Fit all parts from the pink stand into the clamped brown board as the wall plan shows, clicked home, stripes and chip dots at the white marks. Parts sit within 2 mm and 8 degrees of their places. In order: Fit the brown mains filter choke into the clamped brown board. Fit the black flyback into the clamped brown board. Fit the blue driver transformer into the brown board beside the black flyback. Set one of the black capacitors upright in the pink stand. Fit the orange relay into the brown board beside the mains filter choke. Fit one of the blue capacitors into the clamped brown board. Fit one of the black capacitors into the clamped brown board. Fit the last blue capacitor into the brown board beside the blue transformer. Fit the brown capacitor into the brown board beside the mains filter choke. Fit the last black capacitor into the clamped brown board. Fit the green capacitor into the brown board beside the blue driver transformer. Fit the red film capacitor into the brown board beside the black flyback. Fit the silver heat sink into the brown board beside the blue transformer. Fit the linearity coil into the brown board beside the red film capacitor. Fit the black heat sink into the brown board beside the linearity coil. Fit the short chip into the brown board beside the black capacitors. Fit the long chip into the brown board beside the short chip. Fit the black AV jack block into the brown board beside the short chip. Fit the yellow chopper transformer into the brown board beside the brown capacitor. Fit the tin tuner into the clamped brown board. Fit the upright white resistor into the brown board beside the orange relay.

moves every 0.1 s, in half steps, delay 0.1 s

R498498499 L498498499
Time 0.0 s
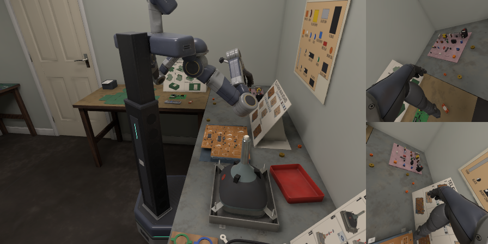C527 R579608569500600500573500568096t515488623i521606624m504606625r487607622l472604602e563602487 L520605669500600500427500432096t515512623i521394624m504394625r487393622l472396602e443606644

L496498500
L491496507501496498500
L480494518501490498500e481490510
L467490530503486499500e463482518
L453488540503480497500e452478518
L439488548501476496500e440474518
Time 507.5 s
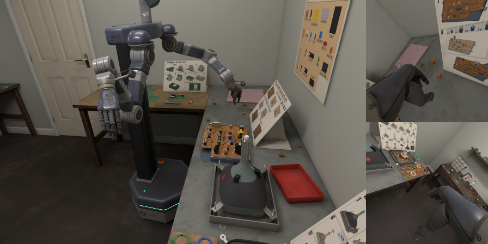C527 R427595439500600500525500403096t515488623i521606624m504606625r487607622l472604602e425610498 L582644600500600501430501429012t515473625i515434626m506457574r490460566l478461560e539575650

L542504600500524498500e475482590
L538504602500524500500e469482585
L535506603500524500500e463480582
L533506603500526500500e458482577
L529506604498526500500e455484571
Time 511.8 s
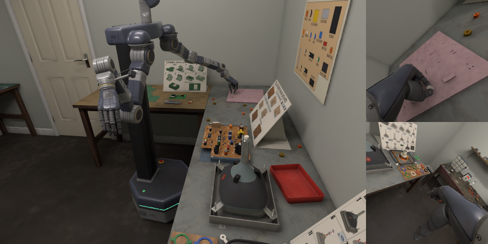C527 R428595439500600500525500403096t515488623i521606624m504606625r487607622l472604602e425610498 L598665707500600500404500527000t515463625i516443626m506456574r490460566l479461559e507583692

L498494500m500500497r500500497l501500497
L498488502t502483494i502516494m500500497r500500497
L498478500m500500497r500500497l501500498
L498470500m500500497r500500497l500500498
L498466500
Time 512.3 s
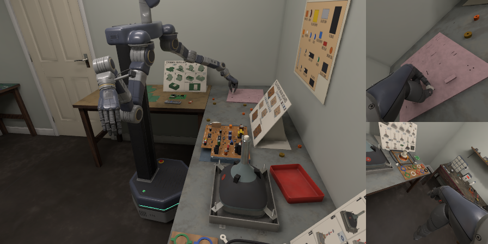C527 R428595439500600500525500403096t515488623i521606624m504606625r487607622l472604602e425610498 L598662707500600500404500527000t515462624i516443626m506456569r490460561l479461555e506582694

L498466500t502484494m500500497r500499497l500500498
L498476500
Lm500500497r500499498l500499498
hold
hold
L495488479m500499498r500499499l500499499
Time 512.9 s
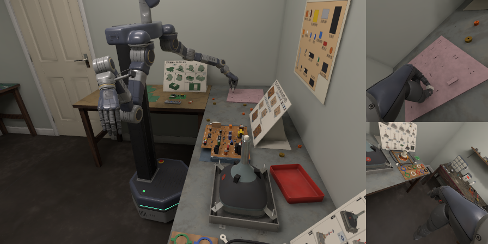C527 R428595439500600500525500403096t515488623i521606624m504606625r487607622l472604602e425610498 L597657707500600500404500527000t515462624i516443626m506456564r490460557l478460552e503579697

L489478456e477476523
L484476435
L480480417498498500500r499499499
L478482404e485458520
L476484400500498500500
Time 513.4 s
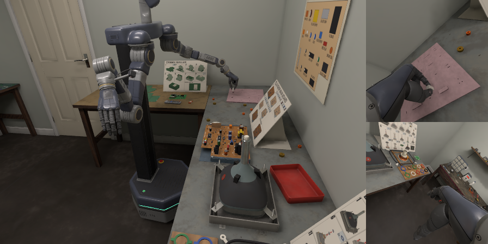C527 R427595439500600500525500403096t515488623i521606624m504606625r487607622l472604602e425610498 L595652693500600500404500526000t515462624i516443626m506455563r490458556l478459551e498573702

L475486398
L475486396498498500500
L475488396
L475490396
L477490398
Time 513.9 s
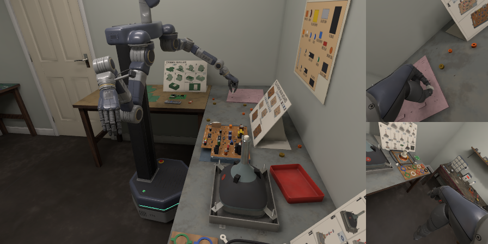C527 R428595439500600500525500403096t515488623i521606624m504606625r487607622l472604602e425610498 L588649665501600500403501525000t515462624i516443626m506455563r490458556l478459551e502561704

L476490400500496500500
L477490398e517546478
L479490399e526540473
L479492399500498500500e531542466
L477494398e533544460
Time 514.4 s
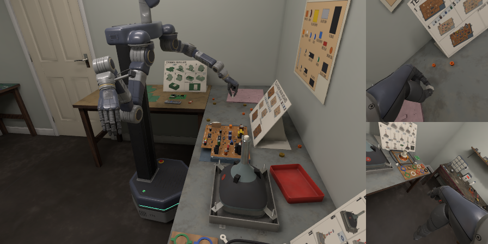C527 R427595439500600500525500403096t515488623i521606624m504606625r487607622l472604602e425610498 L582646637501600500403501524000t515462624i516443626m506455563r490458556l478459551e506571699

L477496398500498498500e538540454
L474496400e541536449
L475496398e544532441
L477496398500498500500e547530433
L476498400e546526427
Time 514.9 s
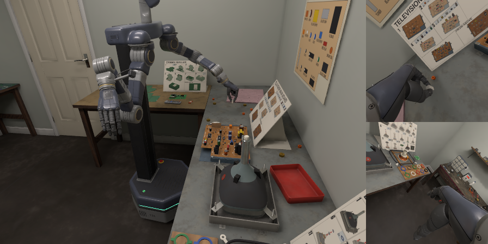C527 R428595439500600500525500403096t515488623i521606624m504606625r487607622l472604602e425610498 L576645608501600500402501522000t515462624i516443626m506455563r490458556l478459551e517582685

L476498400e542524423
L477500398498498498500e541520416
L477502398e537516412
L474502400e532512407
L476502400t503484495r500499500e526508405
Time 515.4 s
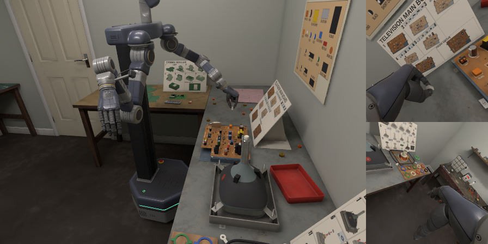C527 R428595439500600500525500403096t515488623i521606624m504606625r487607622l472604602e425610498 L570645579502600500402502520000t515462624i516443626m506455563r490458556l478459551e528588663

L476504400500498498500e521506400
L476508400e513502399
L476512402498498500500e505500400
L479516409e498498405
L483520427e492500420
